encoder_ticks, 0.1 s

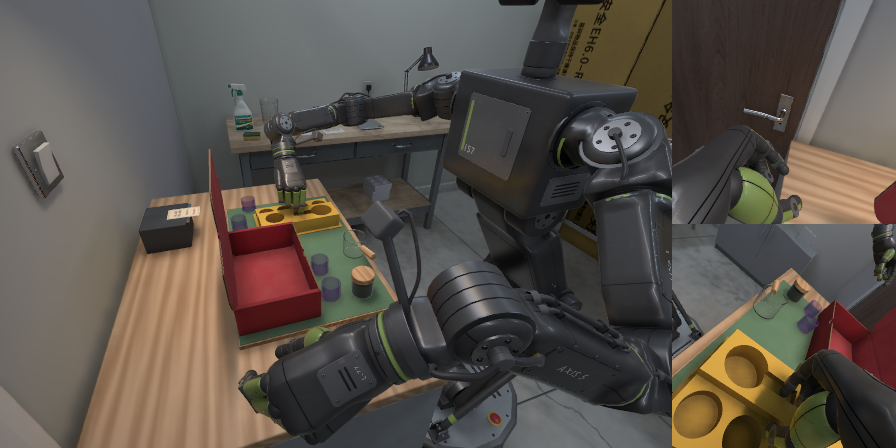R joints 63 54 -65 87 108 -74 -66, 473 -229 54, 1 0 -100, -3 100 0, 18, tips 15 23 125, 15 70 125, 6 43 74, -10 40 66, -22 39 60. L joints 39 44 -12 93 55 -64 58, 620 311 184, 35 -66 -67, -88 -47 0, 14, tips 15 -26 124, 15 -67 125, 6 -44 75, -10 -40 66, -21 -39 59. Torso joints 451. Base. Camera 622 529 502, -27 -79 -54, -95 32 2
2766,2660,1305,3043,3272,1201,1296,18,15,23,125,15,70,125,6,43,74,-10,40,66,-22,39,60,2486,2549,1913,3103,2670,1320,2704,14,15,-26,124,15,-67,125,6,-44,75,-10,-40,66,-21,-39,59,451,0,0,2048

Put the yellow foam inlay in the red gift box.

2765,2659,1304,3043,3270,1201,1296,13,15,30,124,15,66,125,6,44,74,-10,40,66,-21,40,60,2487,2549,1912,3103,2670,1320,2704,15,15,-27,125,15,-68,125,6,-44,75,-10,-40,66,-21,-39,59,450,0,0,2048
